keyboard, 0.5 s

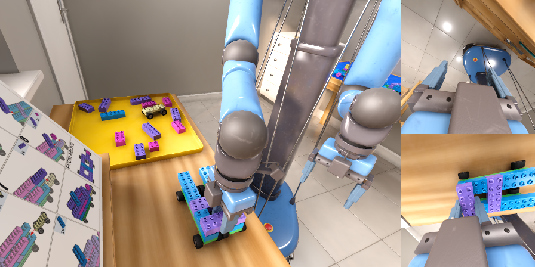R 77 401 260, 0 100 0, -38 0 92, 31. L 336 378 339, 0 100 0, -71 0 70, 94. Base. Camera 472, 4 57 82, 100 -7 0

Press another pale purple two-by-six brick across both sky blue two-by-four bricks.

R> d1 f18 w6 i1 x31
